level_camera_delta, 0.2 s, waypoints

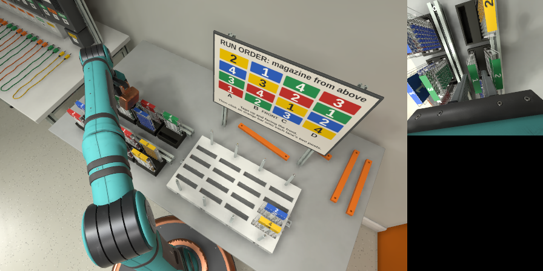R -358 781 584, 0 100 0, 54 0 84, 29. Base. Camera 905, -3 88 48, 100 3 0

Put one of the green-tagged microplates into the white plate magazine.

R500496500500499500471
